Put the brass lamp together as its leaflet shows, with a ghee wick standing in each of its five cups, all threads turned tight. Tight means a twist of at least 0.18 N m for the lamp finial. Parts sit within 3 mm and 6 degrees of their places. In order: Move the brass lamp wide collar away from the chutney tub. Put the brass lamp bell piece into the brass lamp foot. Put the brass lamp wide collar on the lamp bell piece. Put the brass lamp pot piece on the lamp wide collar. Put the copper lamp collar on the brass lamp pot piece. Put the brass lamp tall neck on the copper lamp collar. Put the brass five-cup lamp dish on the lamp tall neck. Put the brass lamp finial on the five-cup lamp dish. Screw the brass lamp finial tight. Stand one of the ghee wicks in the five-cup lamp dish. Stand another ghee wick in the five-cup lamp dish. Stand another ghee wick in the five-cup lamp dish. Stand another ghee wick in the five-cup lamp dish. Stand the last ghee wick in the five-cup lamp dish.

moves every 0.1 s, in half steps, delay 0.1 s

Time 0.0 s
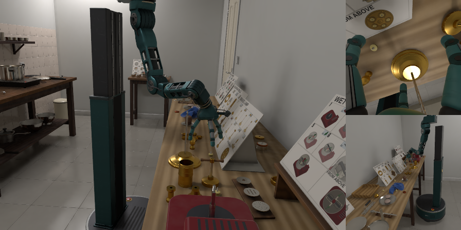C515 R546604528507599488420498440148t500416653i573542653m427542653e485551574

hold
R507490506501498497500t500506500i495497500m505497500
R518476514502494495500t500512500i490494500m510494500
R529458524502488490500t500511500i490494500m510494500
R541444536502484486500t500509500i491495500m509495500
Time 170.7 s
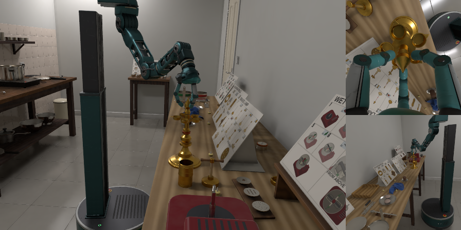C515 R521564529500600499453501588033t500475652i522512652m478513652e475535590

R501500502500508500500t500502499i496498499m504498499
R501500502500530500500t500509497i489494495m511494495
R498500501500570500500t500513495i484491492m516491492
R500500500501600502500
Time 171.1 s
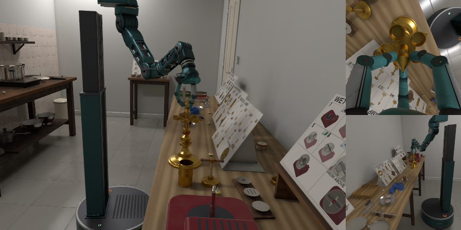C515 R521564529500600499470501595025t500479652i518510652m482510652e477534591

R501500502501608502500i487492493
R501500502500610500500t500511495m514492493
R500500500500610500500t500510496i488493494m512493494
R500500500500606500500t500509496i489493494
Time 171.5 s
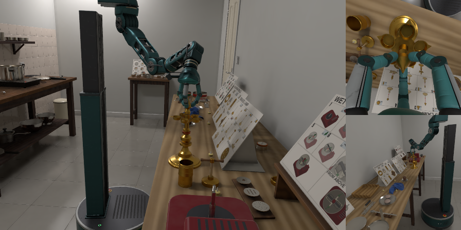C515 R521564529500600500549500587024t500479652i517510651m482510652e486524588

R500500500500602500500i490494495m511493495
R500500500501584502500t500508496m510494495
R500500500501546502500
hold
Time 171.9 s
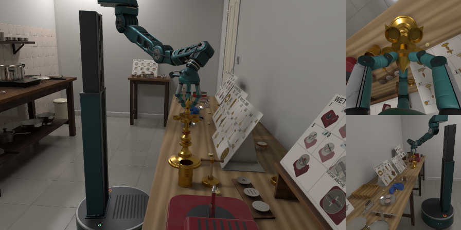C515 R521564529499600500593501537024t500479652i517510652m482510652e491509582

R498498501t500510496i489493494m512493494
Rt500511496i487492494m513492494
Rm513492493
R498500501500498500500t500506497i492495496m508495496
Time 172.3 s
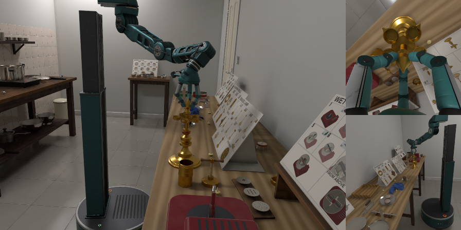C515 R521564529499600500594501535024t500479652i517510652m482510652e491509582

R498500501500492500500t500501499i499499499m501499499
R500500500500472500500t500499500i501500500m499500500
R500500500500434500500t500498500i501501500m499501500
R501500502500404500500t500498500i501501500m498501500
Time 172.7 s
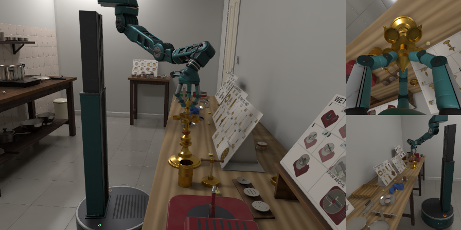C515 R521564529499600500587501550027t500478652i519511652m481511652e489516584

R498500501500392500500t500497500i502501500m498501500
R498500501499390498500m498501500
R498500501499392498500i502501500m498501500
R498500501498392501500t500499500i503501500m498501500
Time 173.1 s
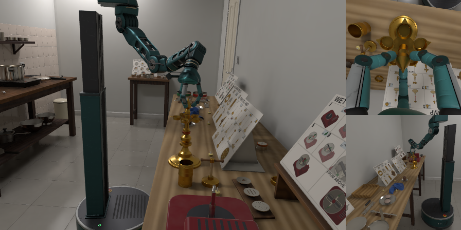C515 R521564529500600500523500597032t500475652i520512652m479512652e481531590

R497500499498392501500t500499500m498501500
R499500498500408500500
R499500498499450498500t500499500i501501500
hold
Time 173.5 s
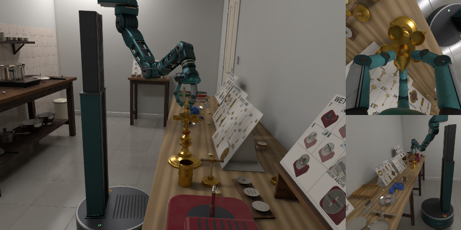C515 R521564529499600499458501591036t500474652i523513652m477513652e475535590

hold
hold
hold
hold
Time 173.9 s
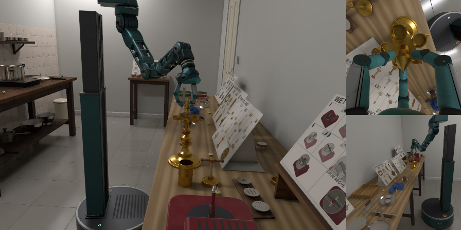C515 R521564529500600499452501588037t500473652i523513652m477513652e474536590

R498500501
hold
R499500503
hold
hold
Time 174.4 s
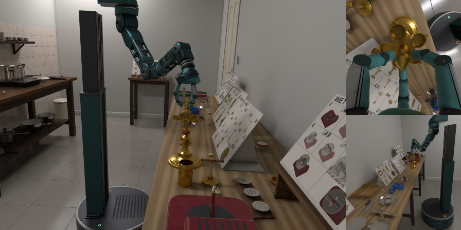C515 R521564529500600499452501588037t500473652i523513652m477513652e474536591

R500500500501502502500i499500500
R500500500501506502500t500504500i497498500m503498500
R500500500500506500500
R500500500500514500500i496498500
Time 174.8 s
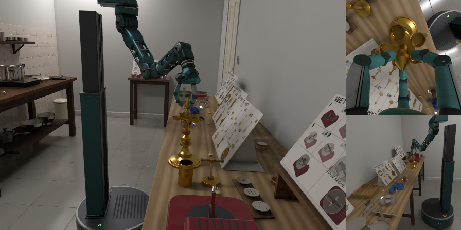C515 R521564529500600499455501589032t500476652i521512652m479512652e475536591

R500500500500550500500t500499500i500500501m500500501
R500500500500588500500t500505498i493496497m507496497
R501500502500606500500t500515494i482490491m518490491
R503500501500610500500t500523489i474485483m527485483
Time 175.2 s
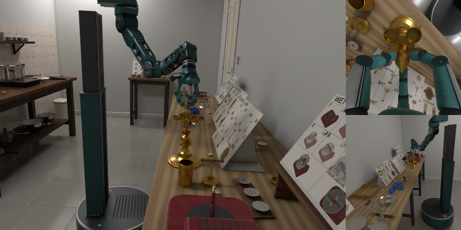C515 R521564529500600500510500599025t500478651i516509651m482510651e480532591

R502500499500610500500i478487485
R500498500500608500500t500519491i480488487m523487486
R499498498501604502500t500518491i481489488m521488487
R499498498501598502500t500517492i482490489m520488488
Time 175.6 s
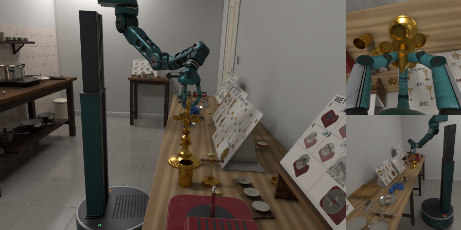C515 R521564529500600500573500568023t500479651i516509650m483510651e487523587

R497498499498566501500i483490490
R497498499500526500500t500516492m519488489
hold
Rm519489489
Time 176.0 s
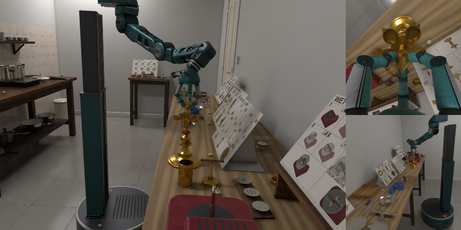C515 R521564529499600500594501535023t500479651i516509650m483510651e491509582

Rt500514494i486492492m516490491
R497498499500494500500t500506498i494496497m507496497
R496498500500486500500t500499500i501500500m499500500
R497498499499454498500t500499500
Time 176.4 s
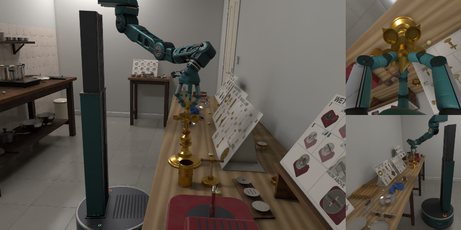C515 R521564529499600500592501539025t500478652i517510651m481511652e491511582

R497500499501414497500t500498500i501501500m499501500
R498500501500392500500t500498500i501501500m499501500
R498500501498390501500t500498500
R501502502500390500500t500500499
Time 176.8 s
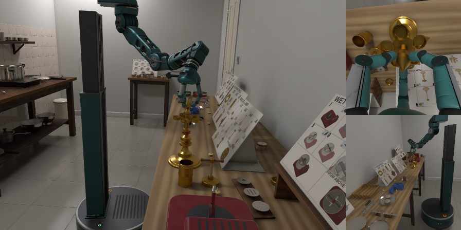C515 R521564529499600500543500590030t500476652i519511651m480512652e484527589

R500502500500390500500i501501500m499501500
R497500499499392498500t500499500i503501500m498501500
R497500499499394498500
R498500501499428498500
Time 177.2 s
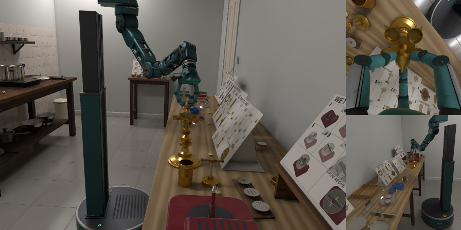C515 R521564529500600499464500593033t500475651i521512651m478513652e476535591

R500500500499472498500t500498501i502501501m499501500
Ri502501501
Ri502501501m499501501
Rt500500501i500500501m500500501
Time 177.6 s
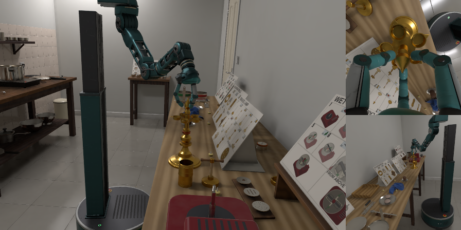C515 R521564529500600499452501588036t500473652i522513652m477513652e474536591

R498500501500502500500t500504501i497498501m503498501
R498500501500506500500t500505500m504497500
R500500500500506500500t500503500i498499500m502499500
R500500500501510502500t500505498i494496497m507496497
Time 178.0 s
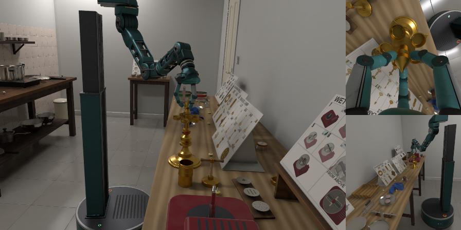C515 R521564529501600499455501589030t500476653i520512653m480512653e474536591

R501500502501542502500t500510496i488493494m512493494
R501500502500582500500t500512495i486492493m514492493
R500498500500604500500t500512495
R500498500500610500500
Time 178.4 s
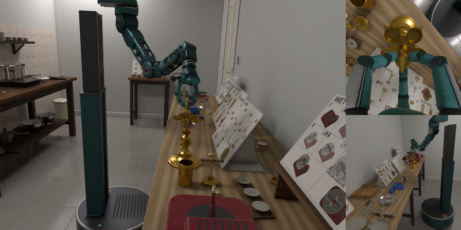C515 R521564529500600500506500600024t500478652i517510651m482510651e480532591

R500498500500610500500
R500498500500608500500
R500498500501606502500
R500498500501602502500
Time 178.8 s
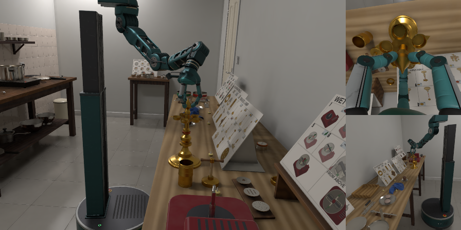C515 R521564529500600500570500571024t500478652i517510651m482510651e486523587

R497498499498574501500
R496498500498532501500
hold
Rt500510495i490494495m511493494
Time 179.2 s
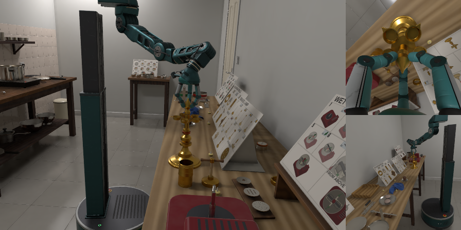C515 R521564529499600499594501535024t500479652i517510651m482510651e491510582

hold
R498498501502496499500t500505498i495497498m505497498
R496498502502490499500t500500501i499500500m501500500
R498498501499460498500t500499500i501501500m499500500
R498500501499420498500t500498500i501501500m499501500
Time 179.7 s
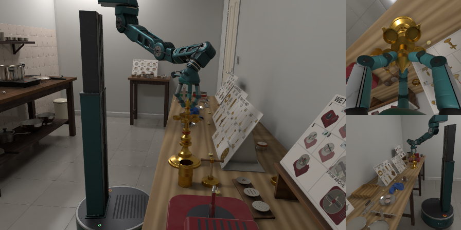C515 R521564529499600500591501541026t500478653i518510652m481511652e490513583

R498500501500396500500t500498499i501501499m499501499
R498500501498390501500t500497500i502501500m498501500
R500502500500390500500m498501500
R498502501500390500500i503502500
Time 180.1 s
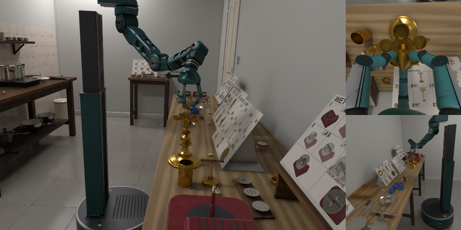C515 R521564529499600500538500593031t500475652i519511651m479512652e483529590

R497500499499390498500t500499500i503502500m498501500
R497500499499392498500t500499500i503502501
R500500500499420498500t500499500m498501500
R500500500499464498500
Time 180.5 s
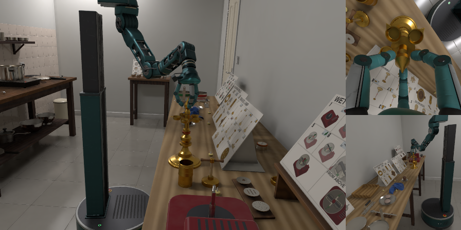C515 R521564529500600499460501591036t500473652i523513652m477513652e475536591

hold
hold
hold
R500500500500504500500t500505500i496498500m503498500
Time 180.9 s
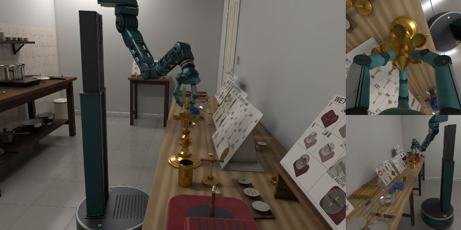C515 R521564529501600499452501588037t500473652i523513652m476514652e474536591

R498500501500506500500
R500500500500508500500i496498500
R500500500501514502500t500499500i497498500m503498500
R501500502501550502500t500502499i498499499m502499499
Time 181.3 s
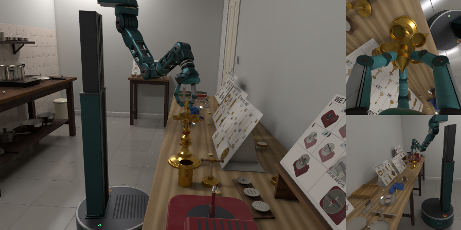C515 R521564529500600499457501590030t500477652i520511652m479512652e475535591

R499500503500588500500t500508497i491495496m508495497
R501500502500606500500t500515494i484491491m516491492
R500500500500610500500t500519492i480488488m520489489
R500498500501610502500t500517492i482490489
